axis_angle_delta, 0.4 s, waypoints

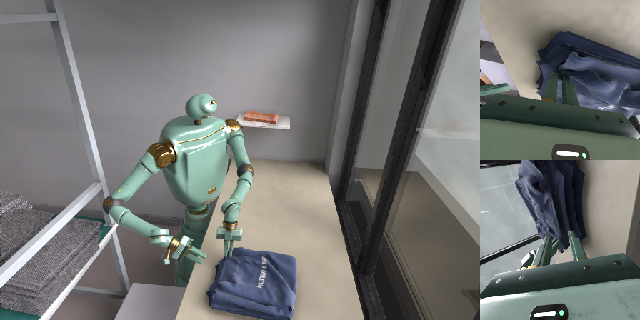R 457 -325 904, 73 51 -46, -39 -26 -89, 33. L 505 -209 881, 26 -34 -90, 80 60 1, 10. Base. Camera 1209 -857 1877, -62 63 -47, 71 70 1

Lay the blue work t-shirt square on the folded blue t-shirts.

right position: 0.0 0.0 0.0
left position: -0.2 -0.2 -0.1; rotation: -0.45 0.81 0.39 0.1; gripper: 0.0
base: 0.0 0.0 0.0
